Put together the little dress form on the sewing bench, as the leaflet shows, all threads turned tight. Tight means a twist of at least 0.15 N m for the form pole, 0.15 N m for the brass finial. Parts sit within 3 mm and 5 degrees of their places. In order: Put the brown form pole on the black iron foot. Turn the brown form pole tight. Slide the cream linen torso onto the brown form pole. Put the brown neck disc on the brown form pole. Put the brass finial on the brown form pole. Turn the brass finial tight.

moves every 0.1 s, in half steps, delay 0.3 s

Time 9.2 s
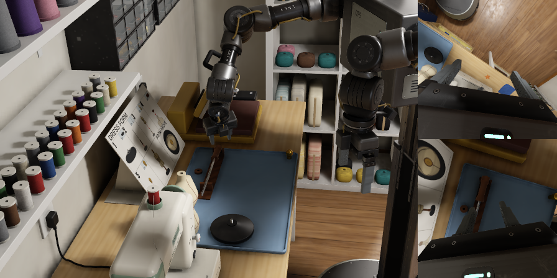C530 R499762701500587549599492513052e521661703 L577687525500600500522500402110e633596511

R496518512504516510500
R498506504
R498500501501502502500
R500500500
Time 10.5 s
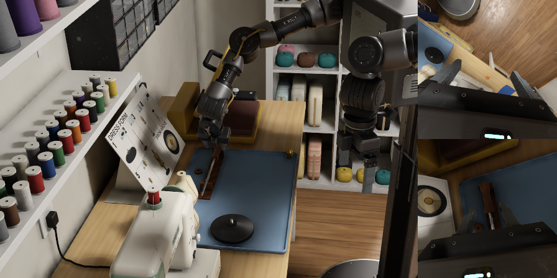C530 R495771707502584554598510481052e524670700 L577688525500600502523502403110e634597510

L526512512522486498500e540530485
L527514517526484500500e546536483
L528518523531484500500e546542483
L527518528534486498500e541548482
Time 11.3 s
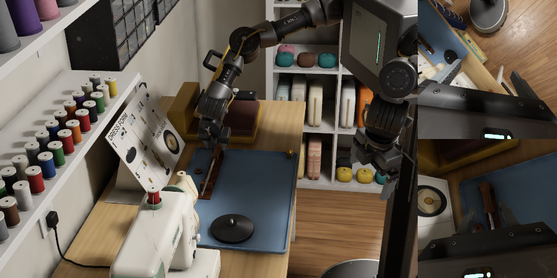C530 R496770707502584554598510481052e524670700 L587693531498594534541532414110e649609505

L505510572551496499500e518584487
L496504578554502500500e502592487
L489500582556506499500e487600487
L480494585556510499500e473602491
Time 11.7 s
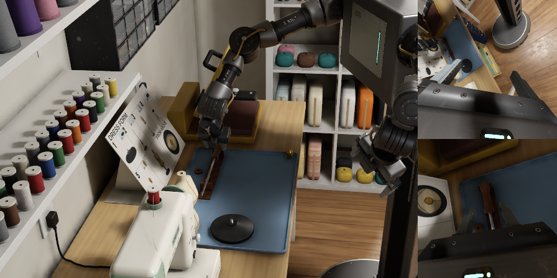C530 R496770707502584554598510481052e524670700 L590696542495578562546557432110e655623501

L471490586553514503500
L457484587550518505500e436596502
L446486587544520506500e415596507
L430488585533520508500e392584512
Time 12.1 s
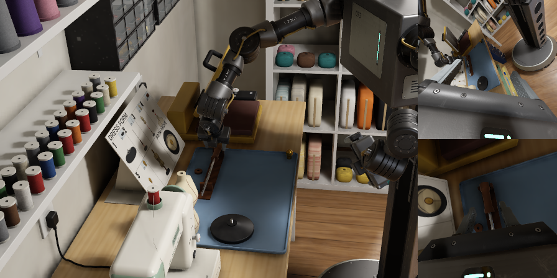C530 R496770707502584554598510481052e524670700 L587696559499550587544578456110e654643499

L421492589524520509500e380570522
L414496593515522509500e364550532
L415498595504522507500e355528540
L418502595494522506500e353504548
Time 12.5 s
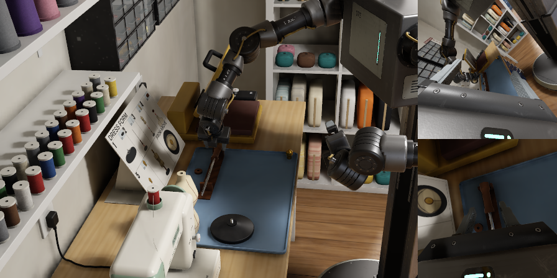C530 R496770707502584554598510481052e524670700 L575693576510524597535590474110e637662500

L425504595486520504500e359484554
L432506591478520506500e365464559
L439506584471518506500e373448564
L441506576466518509500e381426571
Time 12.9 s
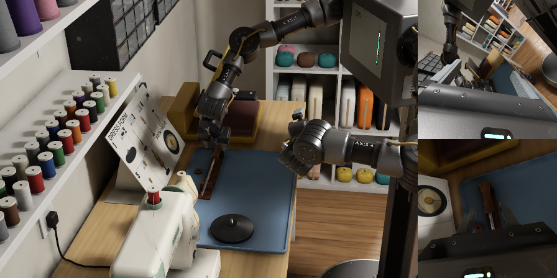C530 R495770707502584554598510481052e524670700 L558693595525522594526592471110e608668508

L445508567462516511500e391416574
L446506554459514513500e404406577
L449504543456512516500e418404581
L448500530452510518500e432394589
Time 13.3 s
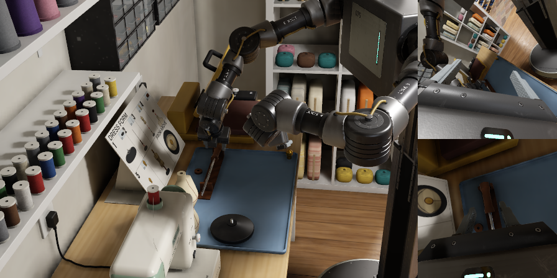C530 R495771707502584554598510481052e524670700 L545695612536542583517585450110e581658521

L448498518453508519500e447392589
R500498500 L445494506454506521500e461394585
L444488497455504523500e473402582
L444480490456502524500e484406580
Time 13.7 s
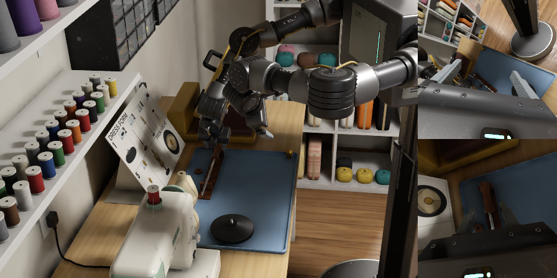C530 R495771707502584554598510481052e524670700 L533695620536572560502563423110e561633542

L447476483458500523500e493412577
L450470479463498523500e498420574
L451466478464498522500e504430568
L453464477469498522500e507438561
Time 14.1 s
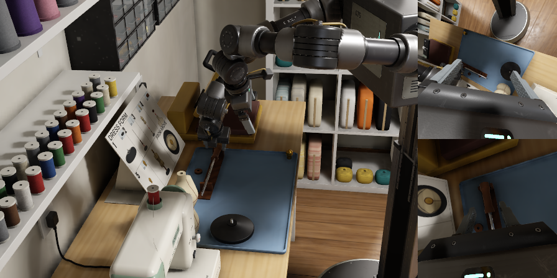C530 R495770707502584554598510481052e524670700 L523693619525589537493540409110e557618555

L460466477472498519500e509448553
L467466480475498517500e511456545
L473470483481498514500e510464539
L478474488486498511500
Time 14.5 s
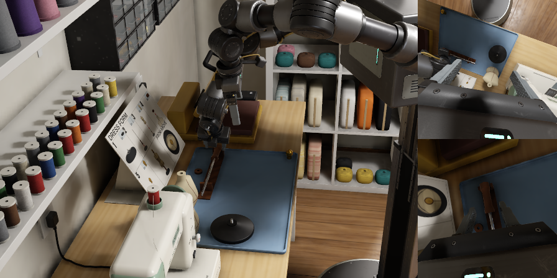C530 R495770707502584554598510481052e524670700 L513686614511598515490516402110e558604568

L484482489489498509500
L491488494
L496494498497500502500
hold
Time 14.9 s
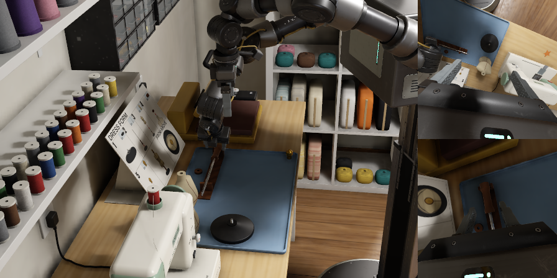C530 R495770707502584554598510481052e524670700 L508680611502600502491502400110e560596576

hold
R500522512
R499544522
R502554529
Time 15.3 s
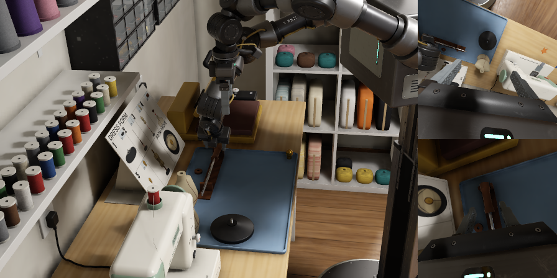C530 R495770707502584554598510481052e524670700 L507679610500600500491500400110e560595578

R499550529 L500500500
R501544528
R500536523
R501522516
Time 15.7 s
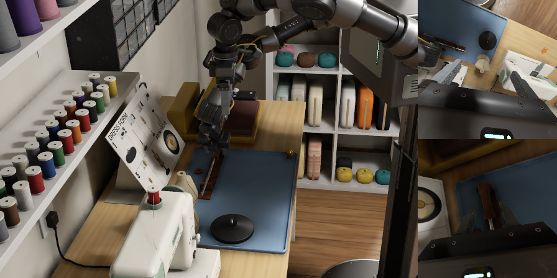C530 R495780712502584554598510481052e527678700 L507679610500600500491500400110e560595578

hold
hold
R499500498501498502460
R500500500501500502460
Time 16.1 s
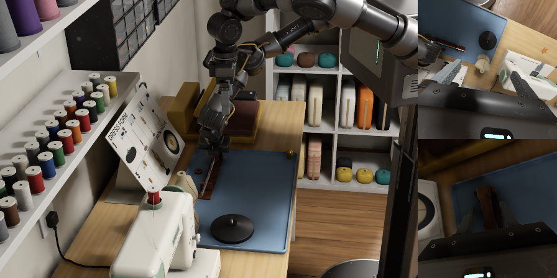C530 R495785715502584554598510481052e528683701 L507679610500600500491500400110e560595578

R502500499500500500460
R502498499500500500460
R500498500500500500467
hold
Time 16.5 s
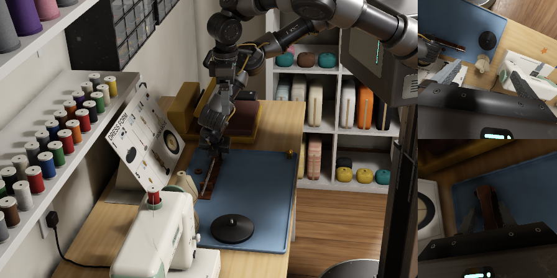C530 R495785715502584555598510481033e529683701 L507679610500600500491500400110e560595578

hold
hold
R500478500
R501454497497500499500
R499430487485498502500
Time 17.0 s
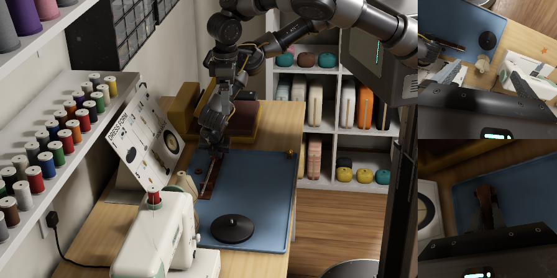C530 R495785715502584555598510481021e528683701 L507679610500600500491500400110e560595578

R503422470469498503500
R504422446458498505500
R505430424455496504500
R507444404453496503500
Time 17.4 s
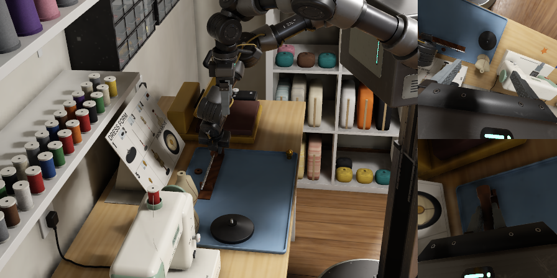C530 R495777714501586552598510482021e523674708 L507679610500600500491500400110e560595578

R507456390453496503500
R509468382451496504500
R510476379451494504500
R512484378451494504500e504510521
